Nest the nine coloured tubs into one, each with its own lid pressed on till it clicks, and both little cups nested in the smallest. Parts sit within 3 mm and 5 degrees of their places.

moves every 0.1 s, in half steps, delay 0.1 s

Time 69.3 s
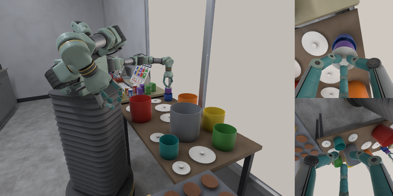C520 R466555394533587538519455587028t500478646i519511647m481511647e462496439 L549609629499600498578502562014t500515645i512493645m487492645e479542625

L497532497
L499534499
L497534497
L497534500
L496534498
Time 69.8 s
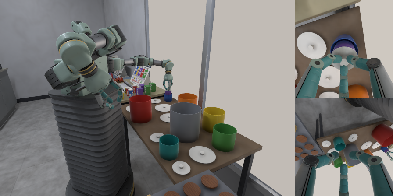C520 R466555394533587538519455587028t500478646i519511647m481511647e462496439 L549616629499600498578502562013t500515645i512493645m486492645e480545624

L496534498
L497532497
L497530500
L497526500
L497516500
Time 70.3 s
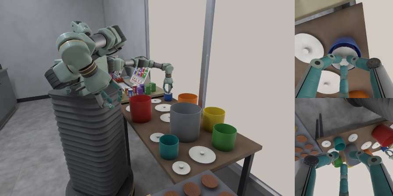C520 R466555394533587538519455587028t500478646i519511647m481511647e462496439 L549624629499600498578502562013t500515645i512493645m486492645e481547623

hold
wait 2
L496496498
hold
L497500500
L497500500
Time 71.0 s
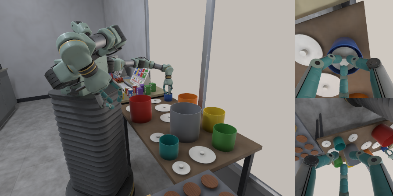C520 R466555394533587538519455587028t500478646i519511647m481511647e462496439 L549626629499600498578502562013t500515645i512493645m486492645e481548623

L497500500
L496498498t500482490i475513483m524514484
Lt500494497i491505495m509505495
Lt500501500i501500500m499500500
Lt500502500i502499500m499499500
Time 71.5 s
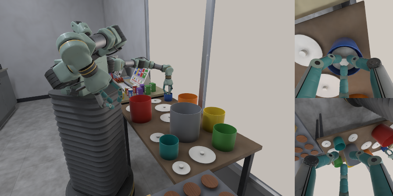C520 R466555394533587538519455587028t500478646i519511647m481511647e462496439 L549627629499600498578502562016t500517645i513493646m485492646e481548623

Lt500502500i502499500m498499500
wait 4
L499494499i502499500
L499492499t500501500i503498500m499499500
Lt500502501m498499500
hold
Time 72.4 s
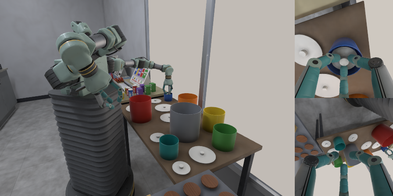C520 R466555394533587538519455587028t500478646i519511647m481511647e462496439 L549626629499600498578502562022t500519645i517491646m483490646e481548623

L496494498t500502501
Li501499501
hold
hold
L497470497
L497444494
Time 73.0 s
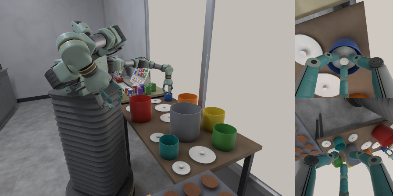C520 R466555394533587538519455587028t500478646i519511647m481511647e462496439 L549626629499600498578502562026t500521646i519489647m482489646e481548623

L495416477
L490406454
L487408422
L483418399
L483430390
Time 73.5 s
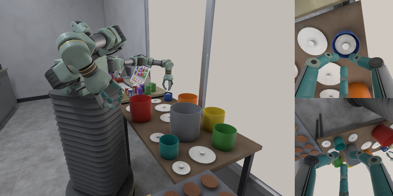C520 R466555394533587538519455587028t500478646i519511647m481511647e462496439 L548610621500600498578501562026t500521646i519489647m482489646e477542626

L483438396
L487452419e512484489
L489464442e512486489
L493480469e510488490
hold
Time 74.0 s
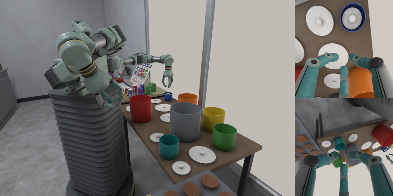C520 R466554394533587538519455587028t500478646i519511647m481511647e463495439 L545599603500600499578501562026t500521646i519489647m482489646e478539626

hold
hold
hold
L497496497 B501499499
B506495496
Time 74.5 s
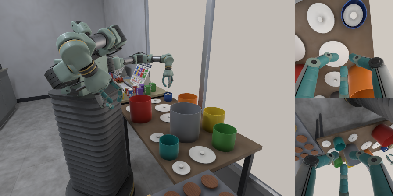C520 R466554394533587538519455587028t500478646i519511647m481511647e462496439 L545599602499600498578502562026t500521646i519489647m482489646e479539625

B516486491
B527475485
B536466480
B542461476
B545459475
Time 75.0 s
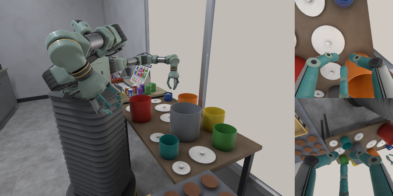C520 R468555372535587536524455586028t500478646i519511647m481511647e467496416 L559599575499600499582502558026t500521646i519489647m482489646e494539602

L496496504 B543461476
B537465479
B529473483
B519483489
L494496505499500499500 B508493495
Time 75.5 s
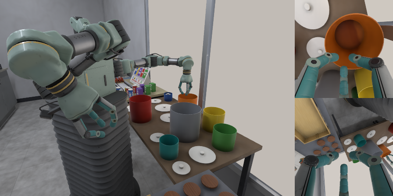C520 R469555345538586534530454584028t500478646i519511647m481511647e471495392 L574598541499600499585501552026t500521646i519489647m482489646e510539575

L498500507
hold
hold
hold
hold
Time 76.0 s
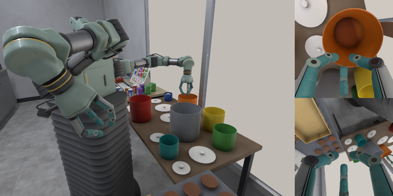C520 R469554347538587533530455584028t500478646i519511647m481511647e471496391 L574599542499600498585501552026t500521646i519489647m482489646e510539574

hold
hold
hold
hold
hold
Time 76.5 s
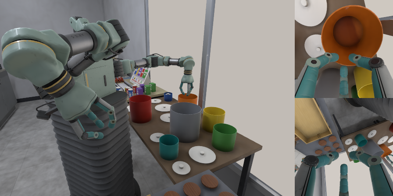C520 R469554346538587533530455584028t500478646i519511647m481511647e471495391 L574599542499600498585501552026t500521646i519489647m482489646e510539574

hold
L496496493
L491492476
L483486450
L475480417
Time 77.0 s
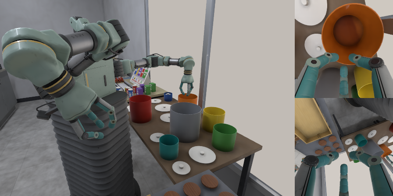C520 R469555346538587533530455584028t500478646i519511647m481511647e471496391 L573598538499600498585501552026t500521646i519489647m482489646e511539573

L469474390
L464472373
L461470367
L461472367
L461476367500500500500
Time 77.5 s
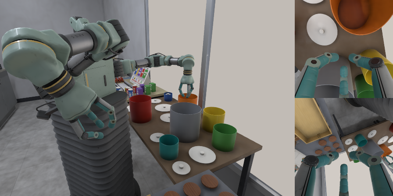C520 R469555346538587533530455584028t500478646i519511647m481511647e471496391 L567593513500600499585501552026t500521646i519489647m482489646e518537565

L460484365
L460490365
L461494364e550490413
L461496364e549492406
L461496364e548498396
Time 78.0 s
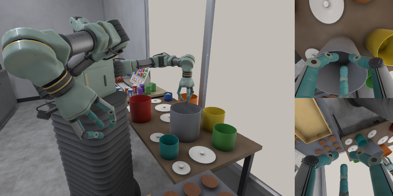C520 R469555346538587533530455584028t500478646i519511647m481511647e471496391 L559591485500600499585501552026t500521646i519489647m482489646e528535549

L460496365e544502391
L460498365
L460498365
L461496364
L463498366
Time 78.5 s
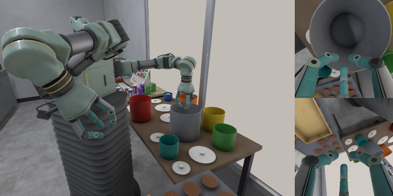C520 R469555346538587533530455584028t500478646i519511647m481511647e471495391 L551591456500600499585501552026t500521646i519489647m482489646e536536525

L462506368
L462518374
L463540381
L466560387501500499500
L469576393
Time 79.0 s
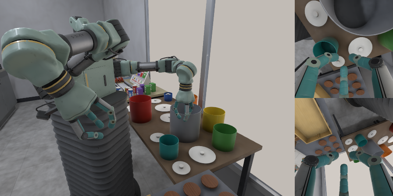C520 R469555346538587533530455584028t500478646i519511647m481511647e471495391 L544597430500600500585501552026t500521646i519489647m482489646e538540500

L470582394
L470582394
L468584396
L470584403
L475586414
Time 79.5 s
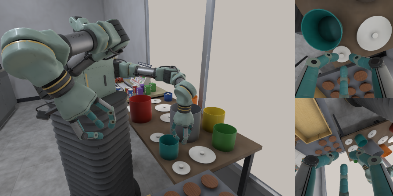C520 R469555345538587533530455584028t500478646i519511647m481511647e471495391 L538615407500600501585500552026t500521646i519489647m482489646e532551477

L482592440
L488592467
L495580488
L497556500
L500530503
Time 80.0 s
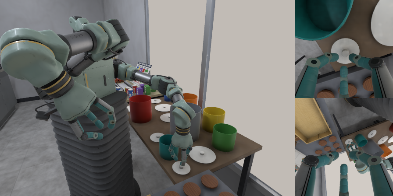C520 R468555345538586533530455584028t500478646i519511647m481511647e471495391 L536633399500600501585500552026t500521646i519489647m482489646e526562468

L498512504
hold
hold
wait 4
L500498506
hold
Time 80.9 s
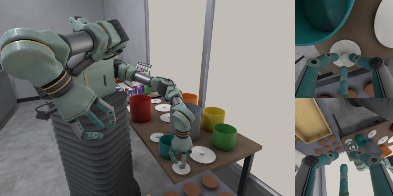C520 R468555345538586533530455584028t500478646i519511647m481511647e471495391 L536635399500600500585500552026t500521646i519489647m482489646e526564468

hold
hold
L501500504
L504504504
L504512504
L503516503
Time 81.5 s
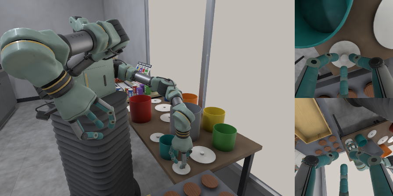C520 R468555345538586533530455584028t500478646i519511647m481511647e471495391 L537636400500600500585500552026t500521646i519489647m482489646e526564468

L499516501
L499512501
hold
hold
hold
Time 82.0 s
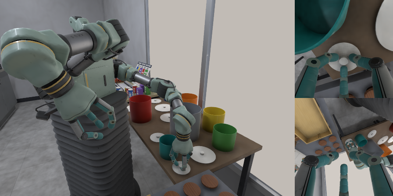C520 R468555345538586533530455584028t500478646i519511647m481511647e471495391 L537639400500600500585500552026t500521646i519489647m482489646e525566468

Lt500496500i496503499m503501500
Li495503499m503502500
Lt500495500
Lt500495500i496502500m503502500
Lt500495500i496502500m504502500
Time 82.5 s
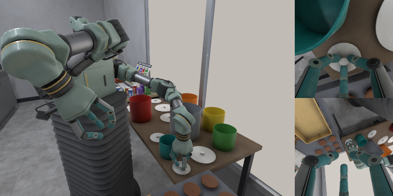C520 R468555345538586533530455584028t500478646i519511647m481511647e471495391 L537639400500600500585500552018t500517647i515492646m484491646e525566468

Lt500496498i494503497m506503497
Lt500486492i482511488m518511489
Lt500477485i471517477m529517478
Lt500475484i469518475m531518476
Li470517476m530517476
